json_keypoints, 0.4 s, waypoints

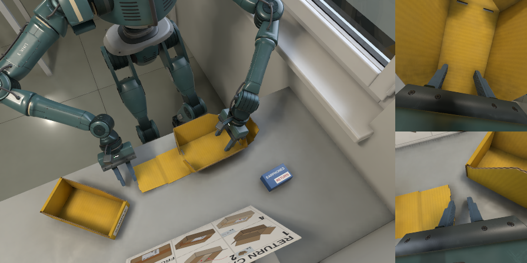R 490 -311 27, 59 -5 -80, -8 -100 0, 29. L 525 49 17, -2 -34 -94, -100 7 0, 61. Base. Camera 891 -262 907, -44 24 -87, 51 86 -1
{"right": {"points": [418.3, -305.2, 123.9, 491.4, -286.2, 27.4, 487.7, -335.4, 27.5]}, "left": {"points": [527.8, 89.0, 130.2, 484.8, 51.6, 17.1, 565.2, 45.5, 17.3]}, "base": [0.0, 0.0, 0.000]}

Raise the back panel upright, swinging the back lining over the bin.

{"right": {"points": [419.6, -303.5, 133.5, 492.3, -282.6, 37.0, 488.9, -332.9, 36.7]}, "left": {"points": [527.0, 89.7, 118.6, 484.6, 52.8, 5.3, 564.6, 47.1, 5.5]}, "base": [-0.1, 0.1, 0.000]}
